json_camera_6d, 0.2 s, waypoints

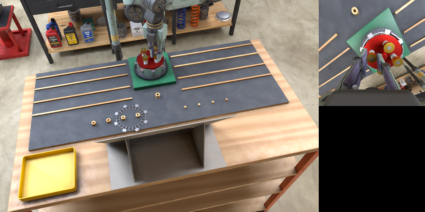R -13 -222 1168, 3 61 79, -91 -30 27, 23. Base. Camera 926, -3 -61 -79
{"arm": {"position": [-0.013, -0.222, 1.168], "rotation": [-0.403, 0.731, -0.551, -0.915, -0.304, 0.266], "gripper": 0.023}, "base": [0.000, 0.000, 0.000]}

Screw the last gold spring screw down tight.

{"arm": {"position": [-0.013, -0.222, 1.168], "rotation": [-0.429, 0.722, -0.542, -0.903, -0.326, 0.281], "gripper": 0.033}, "base": [0.000, 0.000, 0.000]}
